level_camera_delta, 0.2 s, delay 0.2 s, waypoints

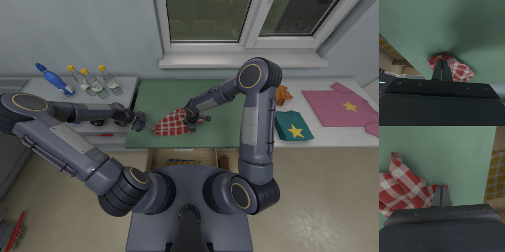R 17 707 378, 0 100 -1, -6 -1 -100, 2. L -226 689 381, 64 77 0, 0 0 100, 2. Base. Head 0 60. Camera 1481, 0 87 50, 100 0 0

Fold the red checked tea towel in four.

R501494500500499500499 L503491499499493511499 B500500500 E500499
